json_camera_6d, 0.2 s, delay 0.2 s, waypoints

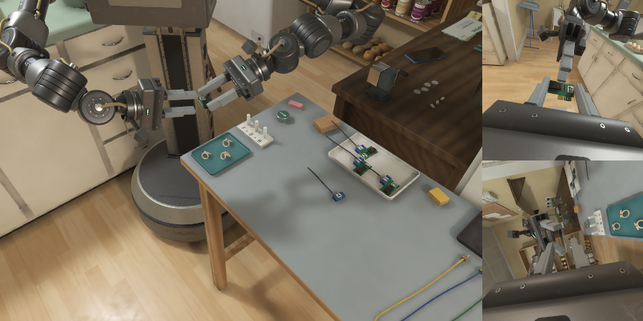R -117 -134 881, 89 -12 44, -22 74 64, 32. L -78 -147 894, -86 51 -2, -41 -67 62, 49. Camera 1572, -1 -68 -73
{"right": {"position": [-0.117, -0.134, 0.881], "rotation": [0.406, 0.664, -0.627, -0.218, 0.737, 0.639], "gripper": 0.032}, "left": {"position": [-0.078, -0.147, 0.894], "rotation": [-0.306, -0.542, -0.782, -0.412, -0.666, 0.623], "gripper": 0.049}}

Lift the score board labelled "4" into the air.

{"right": {"position": [-0.117, -0.135, 0.882], "rotation": [0.408, 0.663, -0.628, -0.216, 0.739, 0.639], "gripper": 0.032}, "left": {"position": [-0.077, -0.147, 0.894], "rotation": [-0.306, -0.542, -0.782, -0.413, -0.664, 0.623], "gripper": 0.039}}
